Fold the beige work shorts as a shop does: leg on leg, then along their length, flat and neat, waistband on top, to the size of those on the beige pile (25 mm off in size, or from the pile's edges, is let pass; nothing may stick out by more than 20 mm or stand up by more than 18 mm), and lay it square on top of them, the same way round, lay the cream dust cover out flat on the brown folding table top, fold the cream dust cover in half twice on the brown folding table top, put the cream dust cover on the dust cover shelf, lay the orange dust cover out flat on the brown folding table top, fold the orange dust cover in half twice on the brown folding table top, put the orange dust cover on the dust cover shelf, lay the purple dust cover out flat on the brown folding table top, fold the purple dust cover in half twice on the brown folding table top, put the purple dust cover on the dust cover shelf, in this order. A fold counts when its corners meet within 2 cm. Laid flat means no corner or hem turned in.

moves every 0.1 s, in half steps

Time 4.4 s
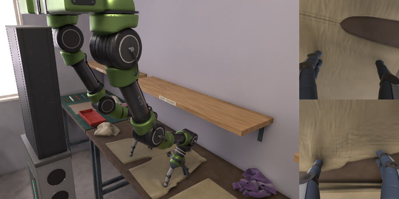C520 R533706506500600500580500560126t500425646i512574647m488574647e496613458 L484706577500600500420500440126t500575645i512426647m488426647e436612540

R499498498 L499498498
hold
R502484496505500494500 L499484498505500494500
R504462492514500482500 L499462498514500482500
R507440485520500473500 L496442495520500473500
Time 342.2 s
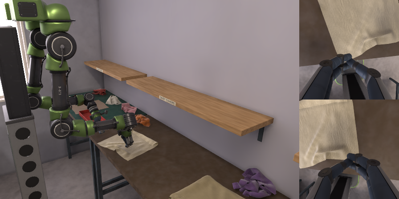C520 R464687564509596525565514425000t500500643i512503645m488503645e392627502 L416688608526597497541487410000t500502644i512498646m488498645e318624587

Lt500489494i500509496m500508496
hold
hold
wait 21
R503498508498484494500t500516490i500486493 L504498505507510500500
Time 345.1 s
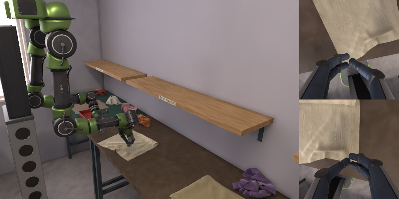C520 R465687567511596525578507438005t500490644i512511645m488511645e396625504 L418687611526597501529494404007t500513645i512489646m488488646e322623589

R509500523495452479500t500481502i500517502m500517502 L515500521520536503500t500516501i500483501m500484501
R508500524495452479500i500511501 L515500521520536503500i500490500m500492500
R508500524495450479500 L515498521521536502500
R508500524493450480500 L515498521520536500500
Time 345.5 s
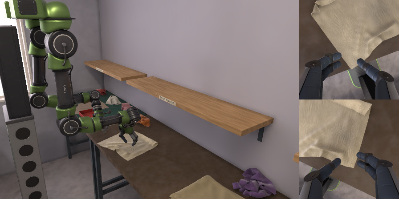C520 R467687571515595525592496460039t500471646i512527647m488527647e400625506 L421687614525596507510504401038t500528646i512473647m488473647e327624592

R510500525493452480500 L515498521520536500500t500501500
R510498525494452482500 L515500521518536501500
R509500523494452482500 L515500521520534503500
R509500523494452482500 L515500521520534503500
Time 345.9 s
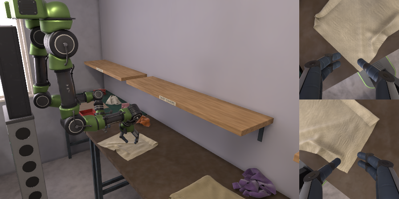C520 R469687575519595527598485486040t500471646i512528647m488528647e405625509 L424687618527596512490515402040t500529646i512472646m488472647e331625594

R508500521495452479500 L514500522521534502500
R509498523495452479500 L514498522520536500500
R509498523495450479500 L514498522520536500500
R509498523493450480500 L515498521518536501500
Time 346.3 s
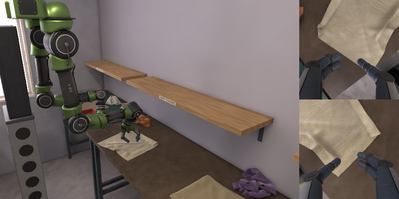C520 R470688578522593529596474512040t500471646i512528647m488528647e407625511 L426687622529594517472525408040t500529646i512472646m488472647e335625596

R509498523493452480500 L515500521520536503500
R511500522493452480500 L515500521521536502500
R509500523493452480500 L512500521521536502500
R509500523495452479500 L515498521521534502500
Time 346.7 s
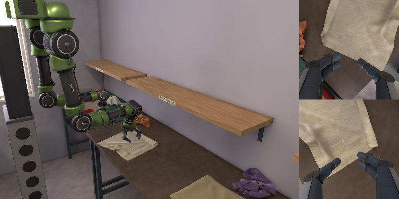C520 R472688582523592532586465538040t500471646i512528647m488528647e410625514 L429688625532592521454534418040t500529646i512472646m488472647e338625598

R509498523495452479500 L512498521521534502500
R511500522495452479500 L514500522521534502500
R510500520494454482500 L512500521518534501500
R506500515495466486500 L511500515513526501500
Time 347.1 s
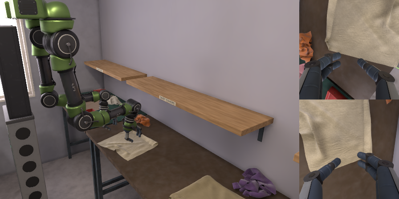C520 R474688586525590536569458559040t500471646i512528647m488528647e411624516 L431688629535590525440542432040t500529646i512472646m488472647e341625599

hold
R500498503499492496500
hold
R499498498
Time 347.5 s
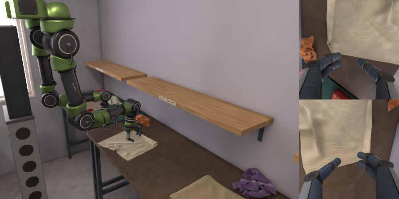C520 R475688587525590537562456565040t500471646i512528647m488528647e412624517 L432688630537590525435544438040t500529646i512472646m488472647e341625599

hold
B501500500
B507500500
B517500500
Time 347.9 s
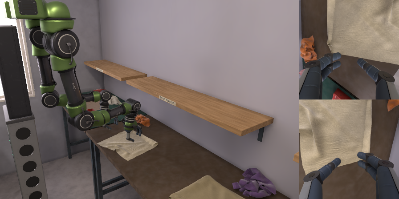C520 R475687587525590537562456565040t500471646i512528647m488528647e412624517 L433687630537589525435544438040t500529646i512472646m488472647e342625599

L501500502 B522500500
R505504504 B518500500
hold
hold
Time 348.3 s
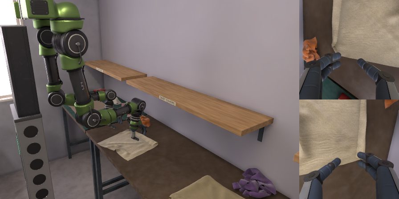C520 R483689592524590536562457566040t500471646i512528647m488528647e418624521 L440688635536590525435543438040t500529646i512472646m488472647e348625603

hold
hold
hold
hold
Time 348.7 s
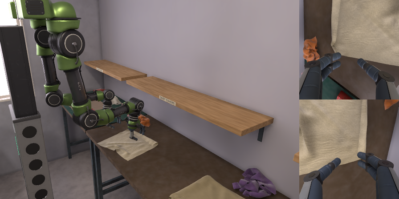C520 R480687590525590537562456565041t500471646i512528647m488528647e418624521 L437687634537589525435544438040t500529646i512472646m488472647e347625603

hold
hold
hold
hold
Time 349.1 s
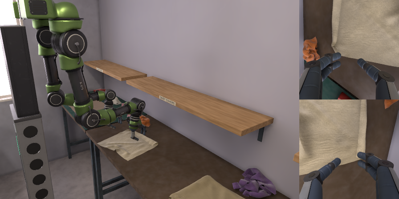C520 R482688591525590537562456565041t500471646i512528647m488528647e418624521 L439688635537590525435544438040t500529646i512472646m488472647e348625603

hold
hold
hold
R512520496490502507500t500497500i500503500m500503500 L501520502493496510500t500503500i500497500m500497500
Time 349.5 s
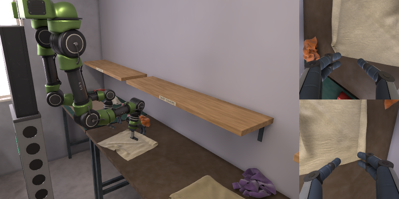C520 R481688591525590537562456565041t500471646i512528647m488528647e418624521 L439687634537590525435544438040t500529646i512472646m488472647e348625603

R526540491478506514500t500495500i500505500m500505500 L502540503485494521500t500505500i500495500m500495500
R535556487470508520500 L504558505480490530500
R541564488466508522500 L505564506477490534500
R541566488466508522500 L505564506477488536500
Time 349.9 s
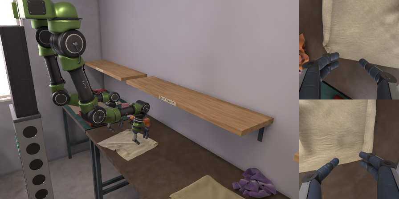C520 R486695590518595524567470568049t500466646i512533647m488532647e427622529 L439695635524595518433530432048t500533646i512468646m488468647e357625607

R539562489466508522500 L505562506477490534500
R527548490473506517500 L502548503480492527500
R514534495481504514500 L500536503484496519500
R504524495485502511500 L498524501488498514500
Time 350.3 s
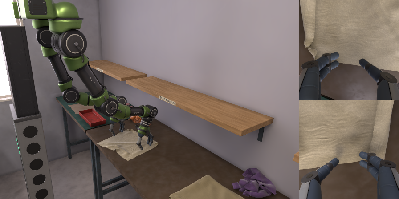C520 R491705588508599508572488569050t500466646i512533647m488533647e440615541 L439704636508599508433511426049t500534646i512468646m488468647e370622612

R499520498488500511500 L497520500490500510500
R499520498490500510500 L499520498491500509500
R500518500491500509500 L500520500491500509500
R499512498
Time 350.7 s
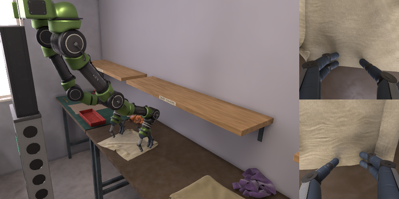C520 R491708588502600502572497569050t500466645i512533647m488533647e448608548 L439708635502600503433504426049t500534646i512468646m488468647e375620615

hold
R498506497498500501500 L499504498498500501500
Lm500499500
hold
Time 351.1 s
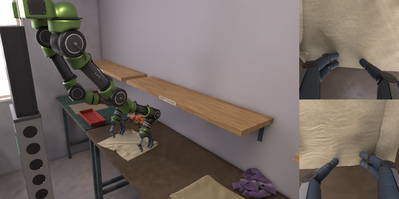C520 R491708588501600500572499569050t500466645i512533647m488533647e450605550 L439708636500600501433501426049t500534645i512467646m488468647e377619616

hold
Lm500499500
Rt500504500i500496500m500496500 Lt500496500i500504500m500504500
Rt500512500i500488500m500488500 Lt500488500i500512500m500512500
Ri500488500
Rt500499500i500487500m500487500 Lt500488500i500512500m500512500
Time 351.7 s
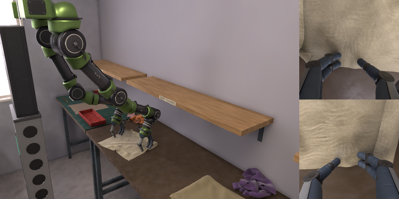C520 R491708588500600500572500569037t500472646i512525647m488526647e451605550 L439708635500600501433501426034t500526646i512475647m488475647e378619616

Ri500487500m500487500 Lt500488500i500512500m500512500
Rt500504499i500498499m500498499 Lt500498500i500501500m500501500
Rt500510498i500498498m500499498 Lt500494498i500504499m500504499
Rt500514498i500497498m500498498 Lt500490497i500506498m500507498
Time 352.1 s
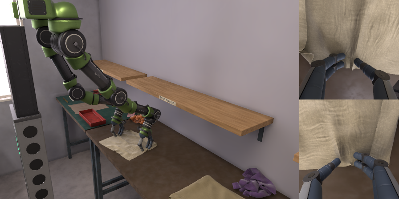C520 R491708588500600500572499569030t500472645i512519646m488519646e450605550 L439708635500600501433501426021t500520645i512483646m488481646e378619616

L497504500t500490497m500508498
hold
Rt500505499i500497499m500496499 Lt500496499i500504499
Ri500496499m500496499 Lm500503500
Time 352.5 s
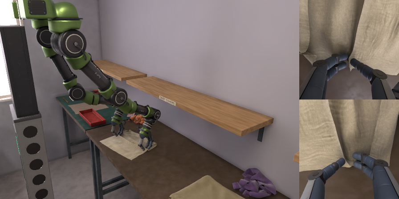C520 R491708588501600500572499569017t500483643i512516645m488517645e450605550 L440708636501600501433501426006t500511643i512489645m488488645e378619616

hold
R495500496t500503500m500497500 L496498498t500498500i500502500m500503500
R496496498i500498500 L496496498
Ri500498500m500498500 Li500502500
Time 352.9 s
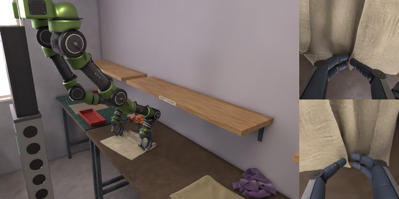C520 R491709588501600500572499569011t500485643i512513644m488514645e450606550 L439708636501600501433501426003t500509643i512490645m488489645e377620616

Rt500502500i500498500m500497500 Lt500498499i500503499m500503499
Rt500502500i500498500m500497500
Rt500502500i500498500m500497500 Lt500498499
Rt500503500i500498500 Lt500498500
Ri500497500m500498500 Li500501500
Rt500503499m500498500
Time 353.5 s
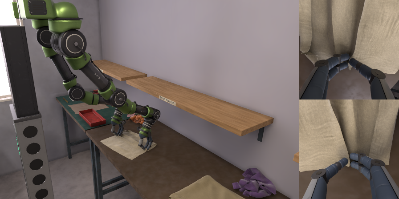C520 R491708588501600500572499569004t500489643i512510644m488510645e450606550 L439708636501600501433501426000t500509643i512492644m488490645e377620616

Rt500509496i500492498m500492497 Lt500491496i500507497m500508497
Rt500516491i500487494m500486494 Lt500484491i500513494m500514494
Rt500516492i500487494m500486494 Lt500483491i500514494m500515494
Ri500488494
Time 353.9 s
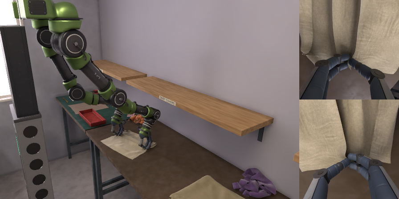C520 R491708588501600500572499569000t500495641i512505643m488505643e449606550 L439708636501600501433501426000t500507642i512493644m488492644e377620616

R499492498506498495500i500488495 L499490498505500496500
R499476498513496488500 L498476497513500488500t500483491m500514494
R496462495520494480500m500489495 L496462495520502480500
R494448495526492474500t500513493 L496450495527502476500i500514494
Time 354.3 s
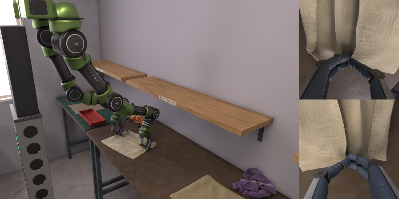C520 R491706588505600506571492570000t500495641i512505644m488505643e443612543 L440706636505600506433508426000t500507643i512493645m488493644e372622613

R493444493527490473500i500488494 L495446494528502474500
R494456495522492479500 L496458495522500479500
Rm500489495 L499474498
hold
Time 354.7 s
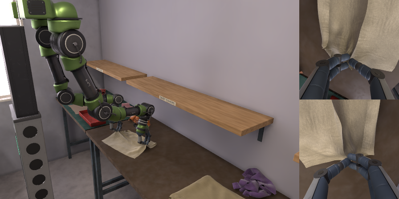C520 R491699588516597518566475571000t500495641i512505644m488504644e432620533 L439698635517597518434525429000t500507643i512493645m488493644e362624608

R500496500t500514493
hold
hold
Ri500487494m500488494
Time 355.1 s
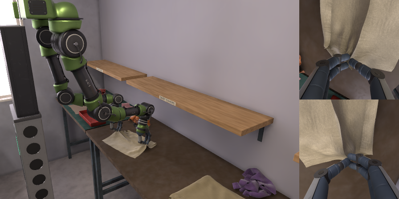C520 R491699588517597519566474571000t500495641i512505644m488505644e431620532 L440698636517597519435526429000t500507643i512493645m488493644e361624608

hold
hold
hold
R497482500507502493500 L500482500508502494500
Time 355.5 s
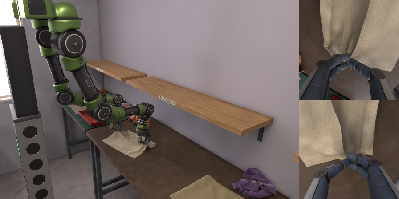C520 R491698588517597519566474571000t500495641i512505644m488504644e431620532 L439698635517597519435526429000t500507643i512493645m488493644e361624608

R495464496514502485500 L499464498515502487500
R491450494522502479500 L497450500522502479500
R491444491525504477500 L496444498525502477500
R491442491525504477500 L497442500525504477500
